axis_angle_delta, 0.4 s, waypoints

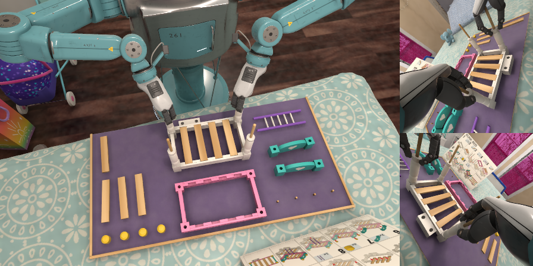R 477 -116 165, -1 0 -100, 95 31 -1, 17, tips 15 31 124, 24 63 126, 7 64 125. L 478 119 164, 0 1 -100, -83 56 0, 17, tips 16 -32 124, 24 -63 125, 6 -64 125. Base. Camera 916 -65 876, -45 5 -89, 18 98 -3

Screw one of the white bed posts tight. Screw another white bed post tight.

right position: 0.0 0.1 0.0; rotation: 0.00 -0.01 -1.00 35.1; gripper: 0.2; thumb: 0.1 0.5 -0.1; index: -0.1 -0.4 -0.1; middle: -0.1 -0.3 -0.1
left position: 0.2 0.0 0.0; rotation: -0.01 0.01 -1.00 34.6; gripper: 0.2; thumb: -0.1 -0.9 -0.3; index: -0.1 0.4 -0.1; middle: 0.0 0.5 -0.2
